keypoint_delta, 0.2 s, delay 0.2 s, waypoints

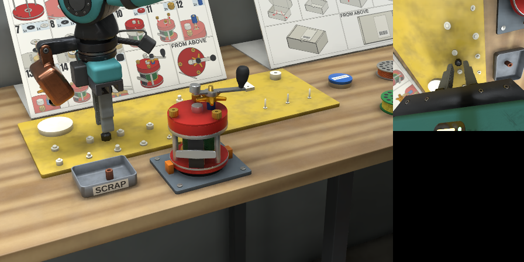R -175 472 976, 0 100 0, 42 0 -91, 24. Base. Camera 515, -1 45 89, 100 3 0

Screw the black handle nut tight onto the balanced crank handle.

R500520501 B500500500
